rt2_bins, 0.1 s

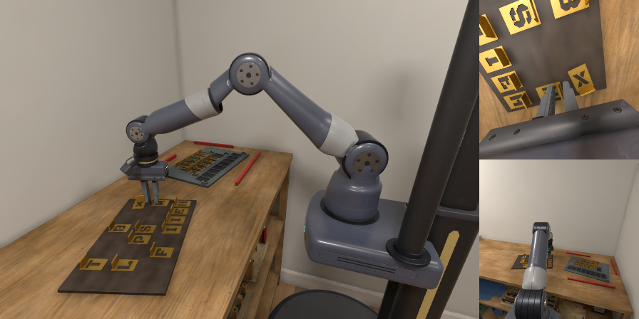R 647 140 34, 0 0 -100, 95 30 0, 17. Base. Camera 161 730 468, 29 -88 -39, -95 -32 1

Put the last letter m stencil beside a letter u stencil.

0 128 128 127 128 128 128 253 128 128 128
